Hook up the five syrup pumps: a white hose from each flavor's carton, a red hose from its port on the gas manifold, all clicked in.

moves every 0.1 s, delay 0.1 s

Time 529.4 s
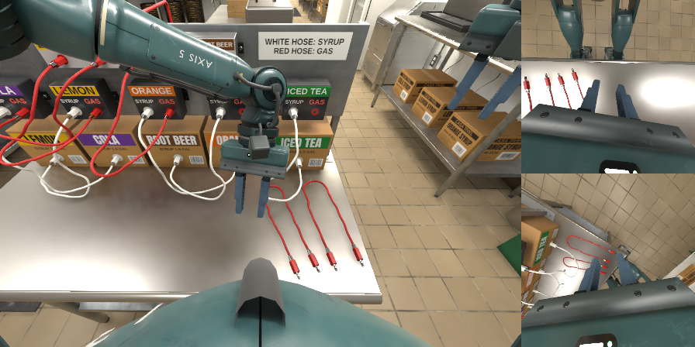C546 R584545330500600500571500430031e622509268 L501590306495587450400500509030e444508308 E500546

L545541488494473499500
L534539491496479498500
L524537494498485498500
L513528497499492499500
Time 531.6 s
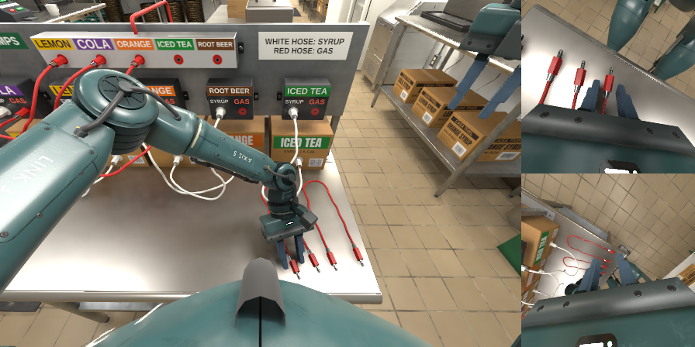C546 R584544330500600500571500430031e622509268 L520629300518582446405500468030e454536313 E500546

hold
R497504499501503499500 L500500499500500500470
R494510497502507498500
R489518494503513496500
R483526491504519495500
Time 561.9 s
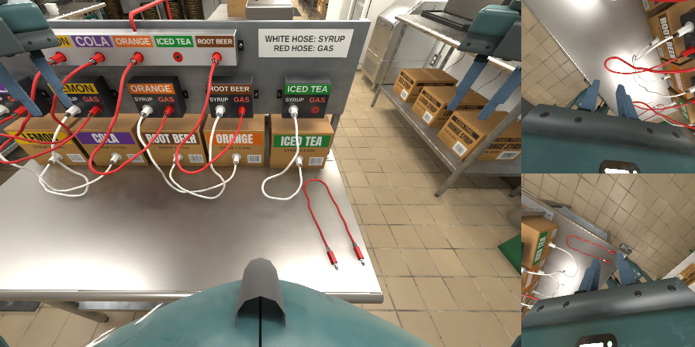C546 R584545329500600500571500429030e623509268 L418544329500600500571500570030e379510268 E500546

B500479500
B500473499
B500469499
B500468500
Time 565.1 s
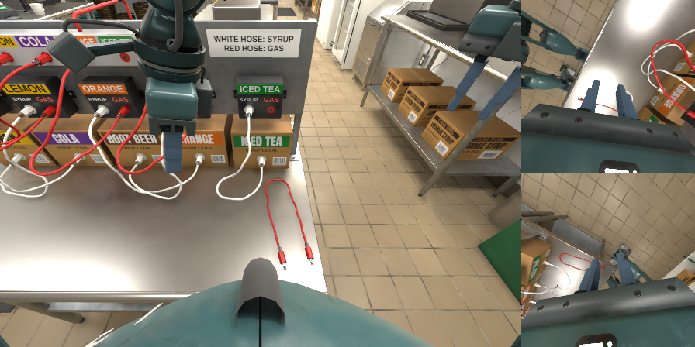C546 R584545329500600500571500429030e623509268 L472558309474596488459500591030e422486289 E500546

L534524493496473505500
L525519495497479503500
L516514497498486502500
L511511498499490501500
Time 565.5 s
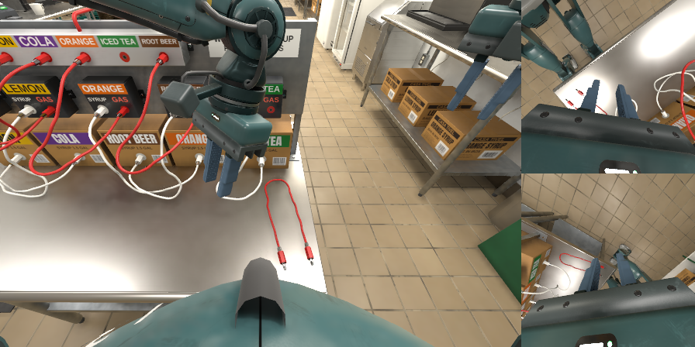C546 R584545329500600500571500429030e622509268 L484566306473593475431500573030e433488294 E500546

L512511498499489501500
L518518497497484502500
L526528497495477503500
L533539498493469503500
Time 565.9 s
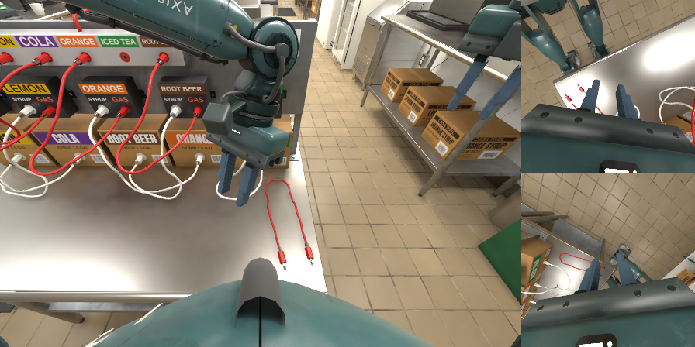C546 R584545329500600500571500429030e622509268 L492574305477591465416500554030e442494300 E500546

L536548499492464502500
L535552501492463501500e519537519
L533553503492464500500e510543519
L526550503494472500500e501546517
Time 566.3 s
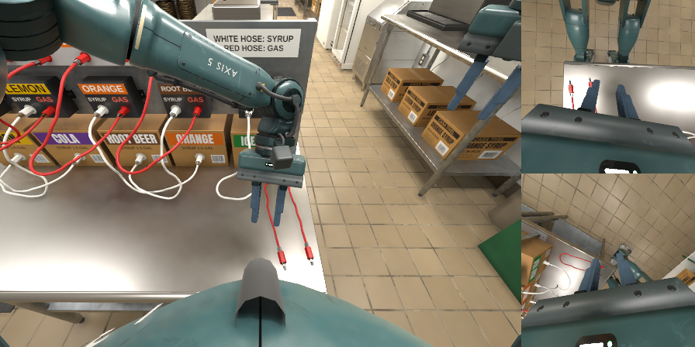C546 R584545329500600500571500429030e622509268 L507595305498585447400500504030e450511308 E500546

L517544502496481499500
L509532501499490499500
L503520501500496499500e498517504
L500509501
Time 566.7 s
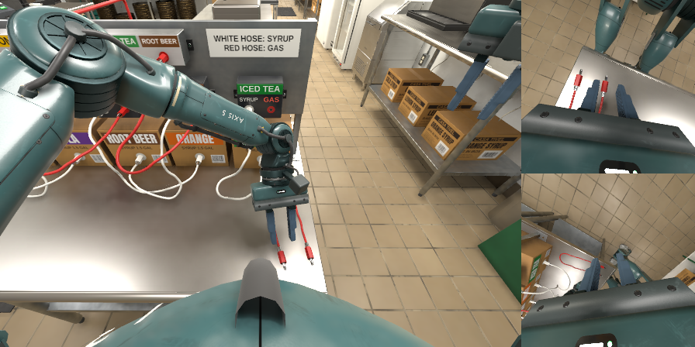C546 R584545329500600500571500429030e622509268 L513611305511582444402500480030e450524312 E500546

L499503500
hold
hold
L500504500
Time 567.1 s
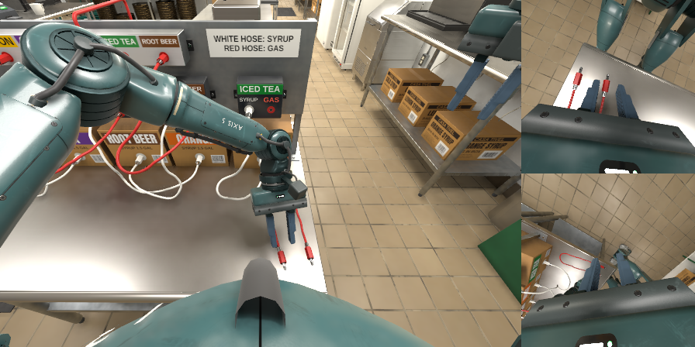C546 R584545329500600500571500429030e622509268 L513613305512582444402500479030e450525312 E500546

L500509501
L499517500e500517503
L499523500e496523503
L499523500500499500500e498520502
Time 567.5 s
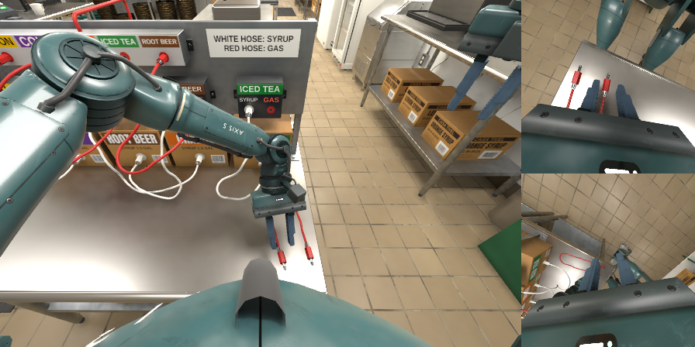C546 R584545329500600500571500429030e622509268 L513617306512582444402500479030e450528313 E500546

L500520500e503515501
L500515500e504512501
L500511499
L500506500
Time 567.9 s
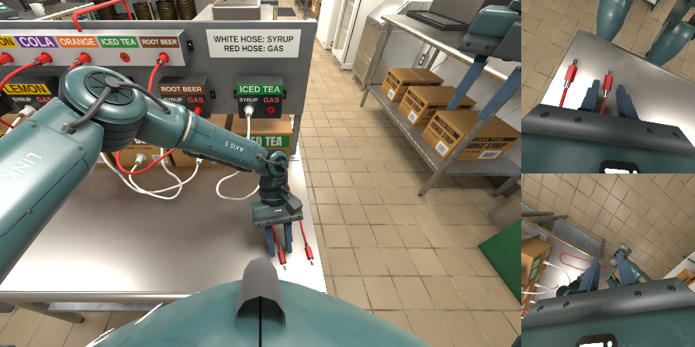C546 R584545329500600500571500429030e623510268 L513627305512582444402500479030e450537314 E500546

hold
hold
hold
R497504499501503499500 L500499500500500500470
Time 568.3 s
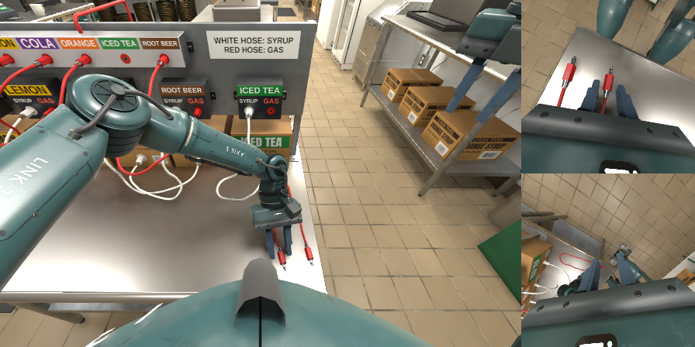C546 R584546329500600500571500429030e623510268 L513628305512582444402500479030e450538314 E500546

R494509499502508498500
R488518498503515496500
R483526496504522494500
R478532495505528492500
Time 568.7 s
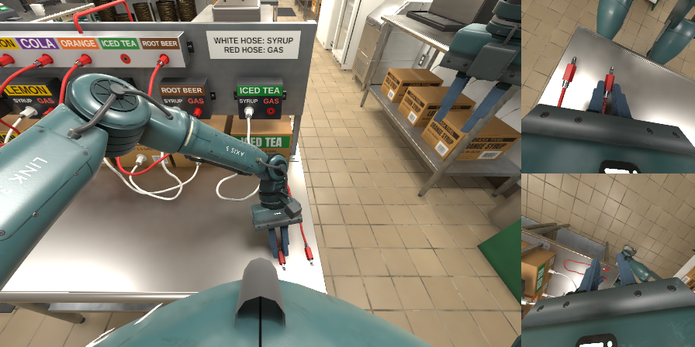C546 R579553328506600503554499416030e622510269 L513628305512582444402500479014e450538314 E500546

R475535494505531491500 L500499500
R476533493504528492500 L500494500
R481525494503523493500e483491517 L498487500
R487516495501516495500 L492482498500502501500
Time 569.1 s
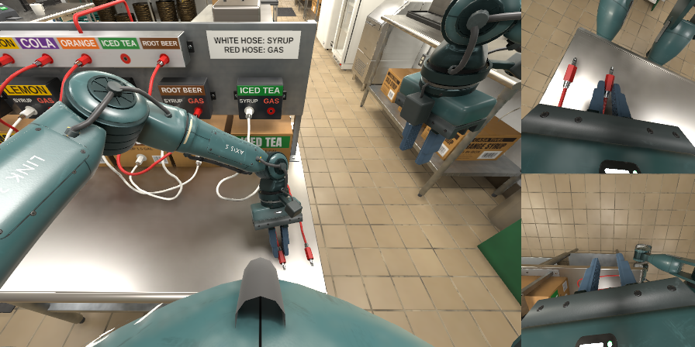C546 R569567326520598503515500401030e616507277 L513625305512582444402500479014e449535314 E500546

R492509497500510497500 L483482495500505501500
R492510497500509498500 L470488493500508500500
R488514496500512497500 L458496491500511500500e470493499
R481521493500518494500 L451499489499513500500e465498498
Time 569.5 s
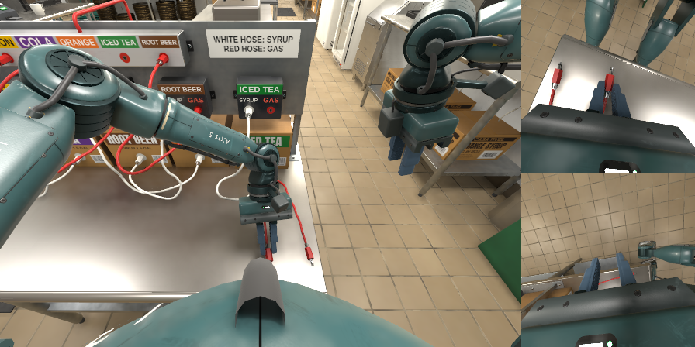C546 R564571324525597499498500400030e611505282 L500619302506582443401500490014e440529313 E500546

R477525490500523492500 L450500488499513500500e462501496
R477525490499522493500 L452500489500512500500e462501494
R481521491499519494500 L457500490500511501500e465503493
R487513494499513496500 L469500494500509501500e474505494
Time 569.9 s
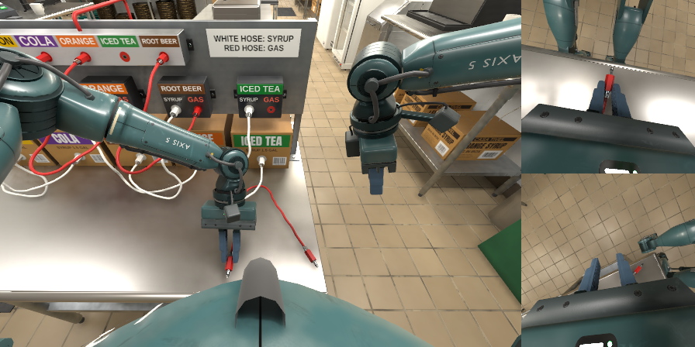C546 R555582320534593488467500405030e599505293 L480619298495582443400500508014e424529311 E500546

R491509496499509498500 L481501496500506501500e484505496
R490510495499509498500 L491500498e493501498
R486514492498513496500 Le500500500
R478521488497520494500
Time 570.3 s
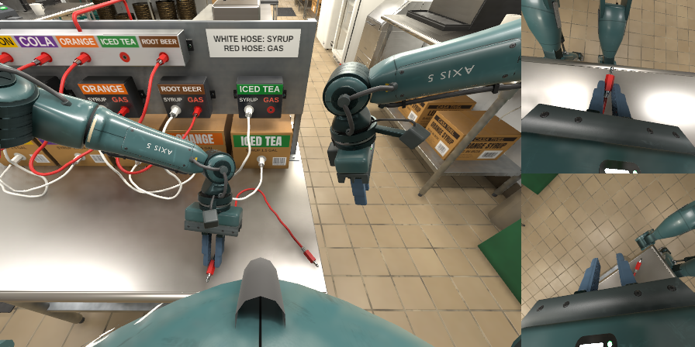C546 R550587317536591480452500412030e592506298 L474619296492582443401499513014e420531310 E500546

R470528485495526493500
R464533481494530493500
R461535479493531493500
R469535482494525495500e474525515
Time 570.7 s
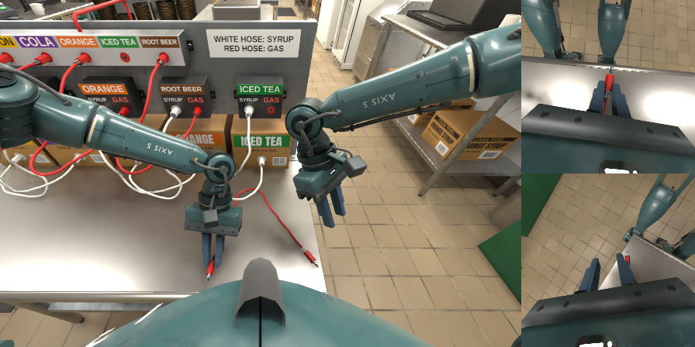C546 R535600309532585457420500440030e578516308 L474619296492582443401499513014e420531310 E500546

R479534488496517498500
R489526494498509499500
R496517498
R499509500
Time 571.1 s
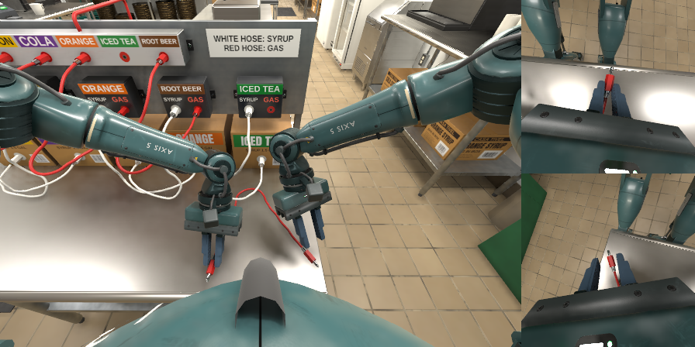C546 R529612306527582449411500454030e572524311 L474619296492582443401499513014e420531310 E500546

hold
hold
hold
R501504500500499501500
R501510500501497501500
